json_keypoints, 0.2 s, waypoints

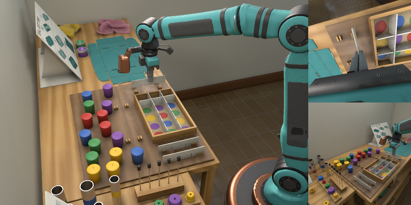R 652 -278 80, 0 0 -100, -37 93 0, 1. Camera 538 885 827, 7 -80 -60, -100 -8 -1
{"arm": {"points": [651.5, -278.7, 199.8, 656.0, -288.3, 79.8, 648.0, -268.5, 79.8]}}

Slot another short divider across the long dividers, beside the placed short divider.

{"arm": {"points": [629.3, -226.3, 213.9, 632.8, -235.6, 93.9, 625.3, -216.8, 93.9]}}
